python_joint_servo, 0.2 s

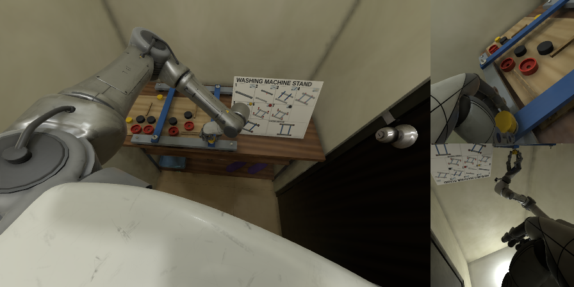R joints -59 13 -19 94 -10 101 -120, 81 -291 192, 45 -35 82, 52 85 9, 104, tips 9 -10 133, 25 112 135, 7 113 135, -11 113 131. L joints 77 39 -107 112 81 -93 -162, 500 202 82, 0 0 -100, 26 -97 0, 28, tips 15 -28 134, 26 -72 135, 7 -72 135, -12 -47 60. Torso joints 853. Base. Camera 117 26 717, 49 20 -85, 38 -93 0
right.servo_j([-1.023, 0.220, -0.323, 1.639, -0.179, 1.756, -2.098])
right.gripper.move(0.104)
right.move_thumb(0.009, -0.010, 0.133)
right.move_index(0.025, 0.112, 0.135)
right.move_middle(0.007, 0.113, 0.135)
right.move_ring(-0.011, 0.113, 0.131)
left.servo_j([1.346, 0.673, -1.866, 1.963, 1.408, -1.628, -2.830])
left.gripper.move(0.028)
left.move_thumb(0.015, -0.028, 0.134)
left.move_index(0.026, -0.072, 0.135)
left.move_middle(0.007, -0.072, 0.135)
left.move_ring(-0.012, -0.047, 0.060)
torso.move(0.853)
base.move(0.000, 0.000, 0.000)

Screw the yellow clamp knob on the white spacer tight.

right.servo_j([-1.023, 0.220, -0.324, 1.638, -0.179, 1.758, -2.098])
left.servo_j([1.346, 0.673, -1.868, 1.968, 1.405, -1.629, -2.825])
left.gripper.move(0.013)
left.move_thumb(0.015, -0.048, 0.128)
left.move_index(0.024, -0.062, 0.132)
left.move_middle(0.007, -0.064, 0.132)
